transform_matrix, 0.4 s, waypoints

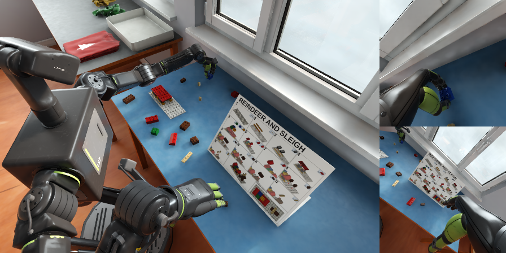R 379 -239 338, 0 -1 -100, 83 56 0, 96, tips 15 -12 123, 21 106 124, 4 106 125, -13 107 122, -28 104 102. L 548 660 55, 1 0 -100, -65 -76 0, 26, tips 15 -25 124, 24 -66 126, 6 -66 125, -10 -42 57, -22 -41 52. Base. Camera 371 -451 875, 3 66 -75, 100 -7 -2
right matrix: -0.563 0.826 0.001 0.379 0.826 0.563 -0.008 -0.239 -0.007 -0.004 -1.000 0.338; gripper: 0.096; thumb: 0.015 -0.012 0.123; index: 0.021 0.106 0.124; middle: 0.004 0.106 0.125; ring: -0.013 0.107 0.122; little: -0.028 0.104 0.102
left matrix: 0.758 -0.653 0.009 0.548 -0.653 -0.758 -0.002 0.660 0.008 -0.004 -1.000 0.055; gripper: 0.026; thumb: 0.015 -0.025 0.124; index: 0.024 -0.066 0.126; middle: 0.006 -0.066 0.125; ring: -0.010 -0.042 0.057; little: -0.022 -0.041 0.052
base: 0.000 0.000 0.000

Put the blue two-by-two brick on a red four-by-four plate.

right matrix: -0.563 0.826 -0.002 0.383 0.826 0.563 -0.001 -0.246 0.000 -0.002 -1.000 0.335
left matrix: 0.758 -0.653 0.005 0.551 -0.653 -0.758 0.005 0.655 0.001 -0.007 -1.000 0.057; gripper: 0.011; thumb: 0.019 -0.052 0.115; index: 0.022 -0.049 0.121; middle: 0.005 -0.055 0.120; ring: -0.010 -0.043 0.056; little: -0.022 -0.042 0.051
base: 0.041 -0.062 0.004
